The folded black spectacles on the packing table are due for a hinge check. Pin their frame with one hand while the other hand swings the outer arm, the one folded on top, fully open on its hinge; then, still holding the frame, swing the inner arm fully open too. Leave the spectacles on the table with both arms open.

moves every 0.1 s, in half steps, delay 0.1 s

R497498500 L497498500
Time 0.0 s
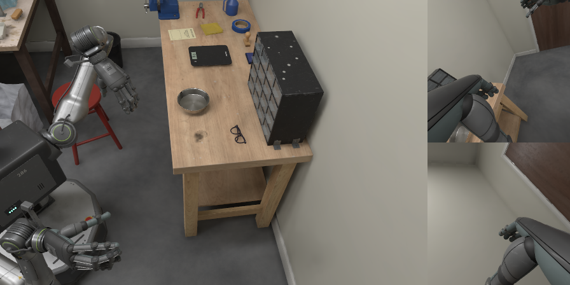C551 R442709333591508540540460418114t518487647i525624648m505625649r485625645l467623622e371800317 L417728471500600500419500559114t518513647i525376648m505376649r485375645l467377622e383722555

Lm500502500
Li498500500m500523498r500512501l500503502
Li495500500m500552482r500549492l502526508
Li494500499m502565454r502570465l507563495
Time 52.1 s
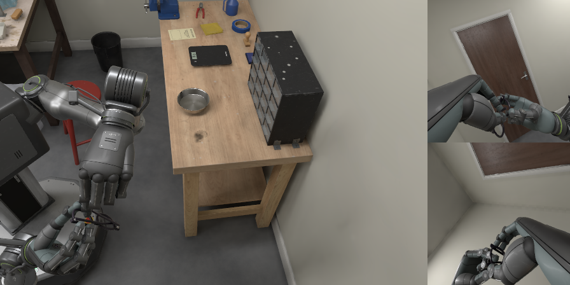C551 R442653315559436549550481415039t519526648i528582649m508584649r488551566l474550561e360768317 L447650322476585453491546588000t518454648i519434650m507448583r489452574l475453566e439688409

Rt499510498m499494498 L526492519477506533500
L529494522476506535500
L530498523476506537500
L531500522475506539500
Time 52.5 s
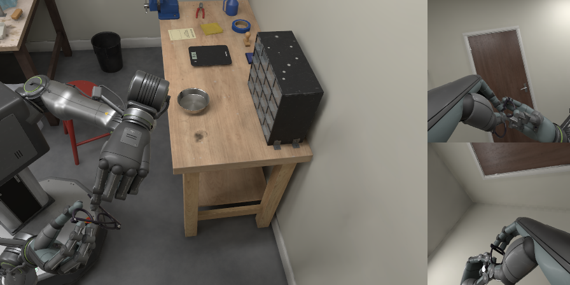C551 R442653315560436549549481415039t518526648i528582649m507584649r488551566l474550561e360768317 L450649324461573445485554583000t518454648i519434650m507448582r489451572l474452566e444694414

L533504523473506540500
L533506520474506543500
L533510520474506543500
L531512519474508543500
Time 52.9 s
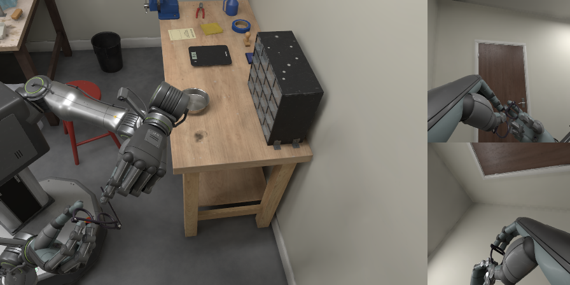C551 R442653316560436549550481415039t517526648i528582649m507584649r488551566l474550561e360768317 L455648327445555437475561575000t518454648i519434650m507448582r489451572l474452566e448704419

L533516517474508543500
L531520516475506542500
L530522515475506542500
L525524514476506540500
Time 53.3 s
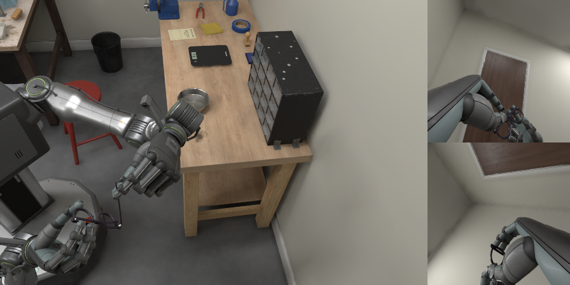C551 R442653316559436549550481415039t517526648i528582649m507584649r488551566l474550561e360768317 L460650330432531433463564567000t518454648i519434650m507448582r489451572l474452566e451715423

L525524511476506540500
L522526508479506540500
L520526507480506538500
L516526506481506534500
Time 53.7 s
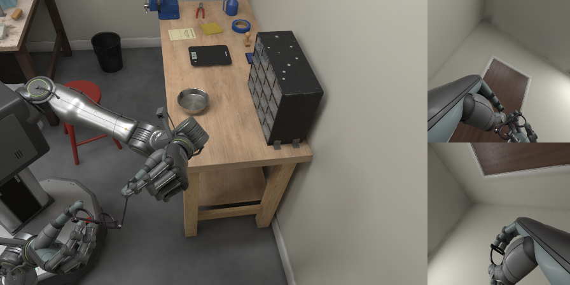C551 R443653316559436549550481415039t517526648i528582649m507584649r488551566l474550561e360768317 L464652332426507433451563560000t518454648i519434650m507448582r489451572l474452566e452728425

L512524505483506533500
L510522503484504528500
L507516504488504524500
L503510503
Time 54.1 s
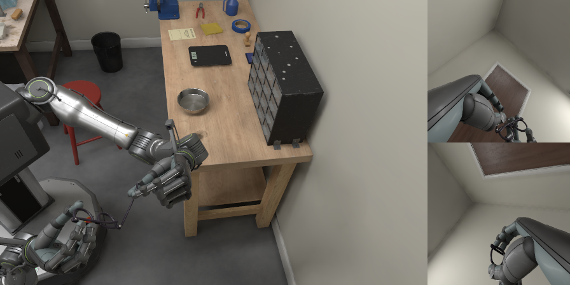C551 R443653316559436549550481415039t517526648i528582649m507583649r488551566l474550561e360768317 L467656333425486435441559556000t518454648i519434650m507448582r489451572l474452566e450738426

hold
hold
hold
Rt502511498m500494499 Lt501496499i500503499
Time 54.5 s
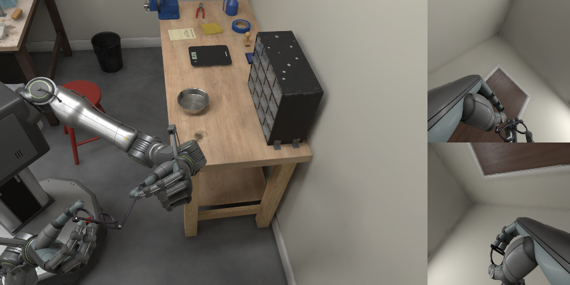C551 R443653316559436549550481415039t517526648i528582649m507583649r488551566l474550561e360768317 L468657333425480437438557555000t518454648i519434650m507448582r489451572l474452566e449741425

Lt500499500i500501500
Lt500501500i500499500
hold
Lt500501500i500499500
Li500499500
Lt500503500i499497500
Lt500504500i499496500m500500502r500500502l500501502
Lm500501504l500500502
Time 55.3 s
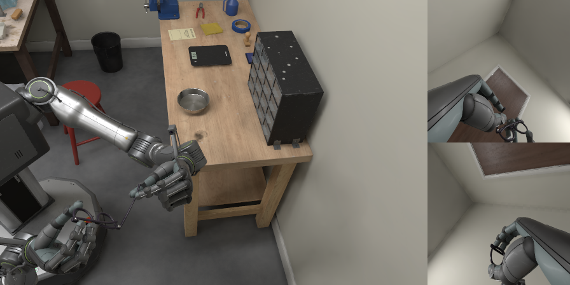C551 R442653316559436549550481415039t518526648i528582649m507583649r488551566l474550561e360768317 L468657333425480437438557555000t517457649i519432650m507448582r489451572l474452566e450741426

Li500498500m500501504r500500502l500500502
Lm500500504r500500502l500500502
Lr499500502
Lr499500502l500500502
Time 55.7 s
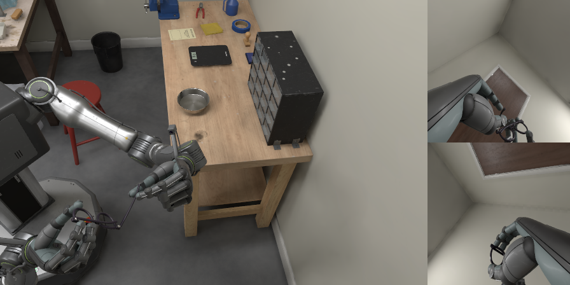C551 R442653316559436549550481415039t518526648i528582649m507583649r488551566l474550561e360768317 L468657333425480437438557555003t517460649i519429650m507448586r489451575l474453568e450741426

Lm500500501r500500502l501500502
L494496500501498498500r500500502
L489490498511496493500r500501502l501501501
L483482496519492487500
L480476496528488482500
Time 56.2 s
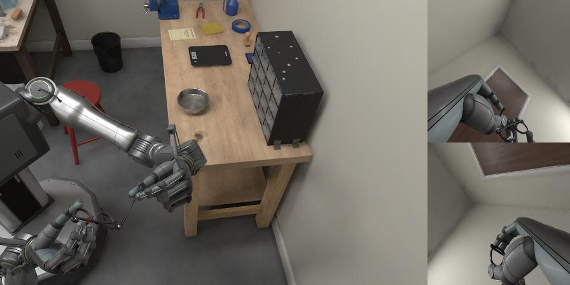C551 R443653316560436549550481415039t518526648i528582649m507583649r488551566l474550561e360768317 L468657333426481436438557555004t517460649i519429650m507448588r488452578l475453571e450741426

L481474494534484479500
Rt500511498i500496500m500494498 L484474494536482476500
L485476493539482476500
L487478491539482476500
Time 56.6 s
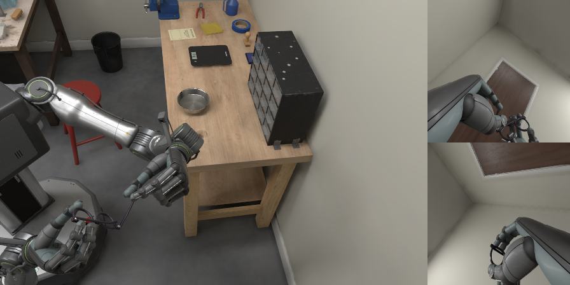C551 R442653316559436549550481415039t518526648i528582649m507583649r488551566l474550561e360768317 L466654331429500429440553560004t517460649i519429650m507448588r488452579l475454571e452733427

L489480491539482476500
L489480491538484477500
L489482491536484476500
L488482490536484476500
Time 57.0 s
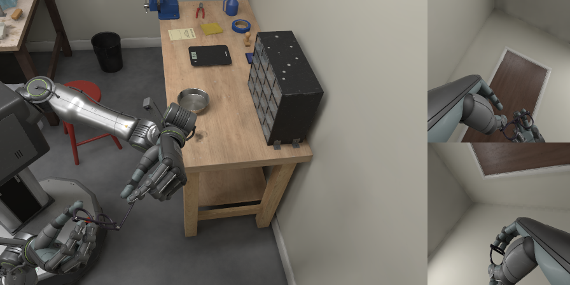C551 R442653316559436549550481415039t518526648i528582650m507583649r488551566l474550561e360768317 L465653330437524426441548565004t517460649i519429650m507448588r488452579l475454571e453722426

L488484490538482474500
L486484488539482476500
L488486487539482476500
L488488487539482476500
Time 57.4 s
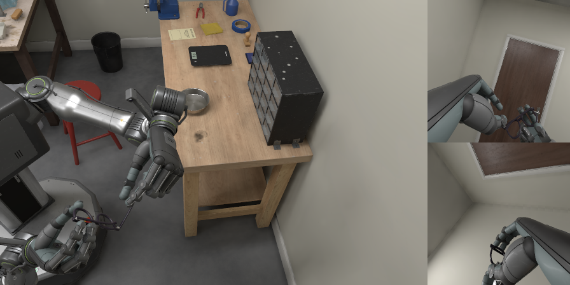C551 R443653316559436549550481415039t518526648i528582650m507583649r488551566l474550561e360768317 L464652328449546428441542569004t517460649i519429650m507448588r488452579l475454571e451710423

L486490485539484476500
L485492484539484476500
L485494484538484474500
L483496483538482474500
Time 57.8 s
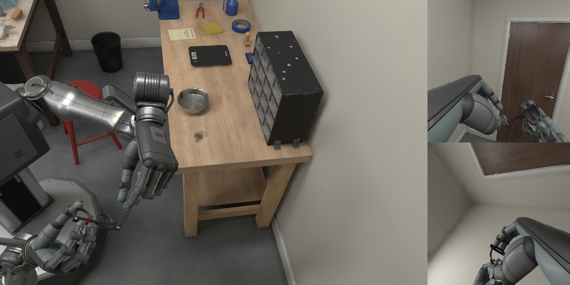C551 R442653316559436549550481415039t518526648i528582650m507583649r488551566l474550561e360768317 L463651326462566436439534572004t517460649i519429650m507448588r488452579l475454571e446698417

L482498482538482474500
L477500480536482476500
L474504478538484477500
L471510478535484477500
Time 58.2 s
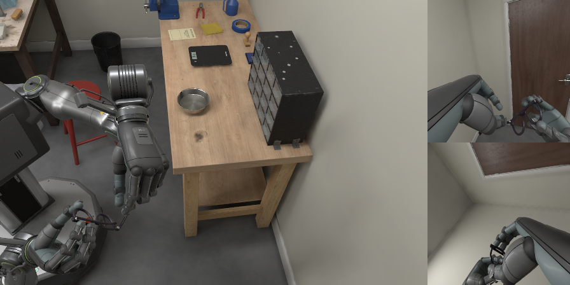C551 R442653316559436549550481415039t518526648i528582650m507583649r488551566l474550561e360768317 L462652323477582448437528572004t517460649i519429650m507448588r488452579l475454571e439689409

L471514478531486479500
L478512486521490484500
hold
L494500500505498497500
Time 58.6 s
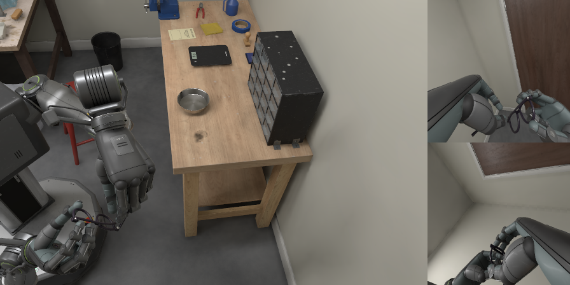C551 R442653315559436549550481415039t518526648i528582650m507583649r488551566l474550561e360768317 L458654320490592462434522571004t517460649i519429650m507448588r488452579l475454571e432683402

hold
hold
hold
hold
